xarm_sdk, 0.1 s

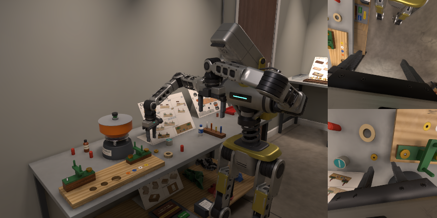R 266 -495 114, 0 0 -100, 96 28 0, 50. L 276 -38 392, 0 0 -100, 0 100 0, 110. Base. Camera 1157 657 773, -62 -72 -31, -75 66 -3
right.set_servo_cartesian([266.0, -494.7, 113.8, -180.0, 0.0, 106.5])
right.set_gripper_position(387)
left.set_servo_cartesian([275.9, -37.6, 392.4, -179.8, 0.0, -179.9])
left.set_gripper_position(850)
base.move(0.0, 0.0, 0.0)

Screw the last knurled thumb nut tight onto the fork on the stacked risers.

right.set_servo_cartesian([242.7, -497.2, 84.7, -180.0, 0.1, 111.9])
left.set_servo_cartesian([276.3, -37.5, 392.3, -179.8, 0.0, -179.9])
base.move(-0.1, 0.0, 0.0)
